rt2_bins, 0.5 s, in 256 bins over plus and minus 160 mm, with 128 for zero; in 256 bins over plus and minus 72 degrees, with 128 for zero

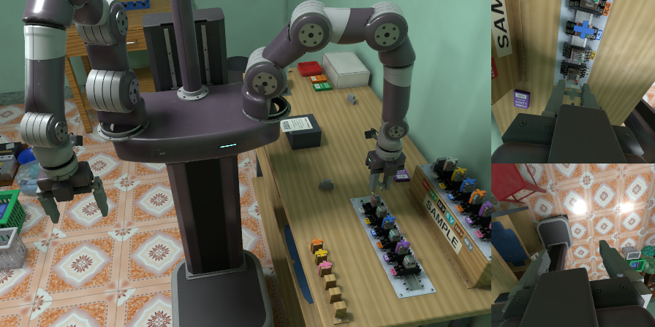R 306 -278 324, 0 0 -100, 0 -100 0, 94. L 155 512 116, -1 0 -100, 0 -100 0, 33. Base. Camera 985 2 985, -75 10 -65, 16 99 -3

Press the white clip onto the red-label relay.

0 128 128 128 128 128 128 0 129 128 122 128 128 128 255 128 128 128
